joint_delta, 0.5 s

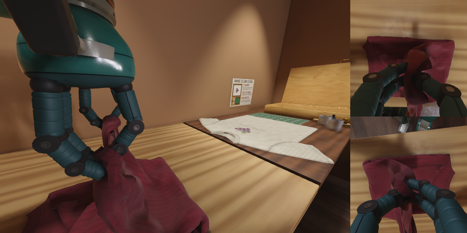R joints 109 24 -78 100 -79 84 161, 328 89 202, -1 0 -100, -46 89 1, 0, tips 0 -8 145, 12 5 146, -12 5 147. L joints 92 58 -72 95 -84 91 -5, 487 178 202, 0 0 -100, 46 -89 0, 0, tips 0 10 145, 12 -5 147, -12 -5 147. Torso joints 482. Base. Head 0 14. Camera 202 0 288, 97 0 -24, 0 -100 0

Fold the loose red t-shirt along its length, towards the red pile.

R492472475492475490515500t500526485i500480489m500479488 L467516499519483463494500t500473484i500522488m500522487 E500499
